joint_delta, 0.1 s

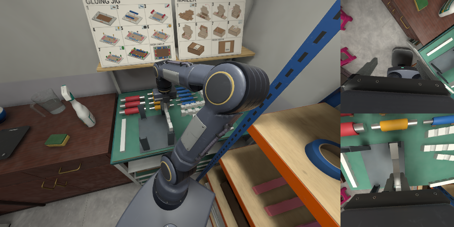R joints 26 -11 -6 108 -19 72 18, 271 -426 182, 0 0 -100, -71 -71 0, 16. L joints -27 25 0 49 -19 114 20, 458 146 392, 0 0 -100, 0 -100 0, 110. Torso joints 478. Base. Head -58 49. Camera 13 -67 639, 35 -56 -75, -85 -53 0

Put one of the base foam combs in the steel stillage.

R501502498503500494500498 L500501500499500500500500 B500500500 E501499
